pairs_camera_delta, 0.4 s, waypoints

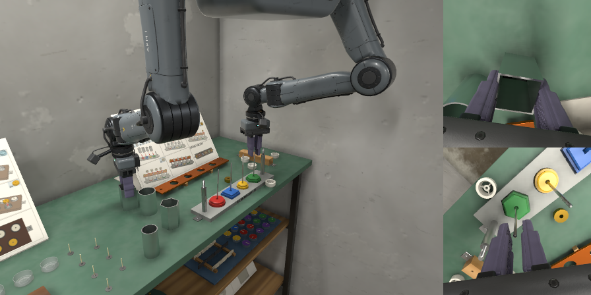R 119 16 1071, 0 93 36, -94 13 -33, 16. L -304 136 938, 0 94 35, -48 -31 82, 45. Base. Camera 521, 0 -94 -35

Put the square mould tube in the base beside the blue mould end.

R: position x=+8 y=-49 z=+25 rotation rx=+0.0 ry=+4.0 rz=+1.6 | L: position x=+25 y=-75 z=-24 rotation rx=+0.1 ry=-2.2 rz=-0.8 grip=-6 | base forward=+0 left=+0 turn_left=+0.0
